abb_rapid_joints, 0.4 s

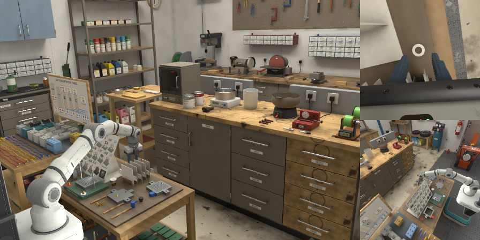R joints -19 61 53 12 61 -67, 752 276 78, 3 20 -98, 99 -17 -1, 42. Torso joints 418. Base. Camera -426 -1359 954, 68 68 -29, 70 -72 -5
MoveAbsJ [-18.6,61.2,52.6,12.1,61.4,-67.1], vmax, fine, tool0;
g_MoveTo 41.9;
Set_torso [417.8];
Set_base [0.0,0.0,0.0];

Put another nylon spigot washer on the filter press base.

MoveAbsJ [-19.3,63.7,52.4,12.4,59.0,-66.9], vmax, fine, tool0;
Set_base [0.1,0.0,0.0];
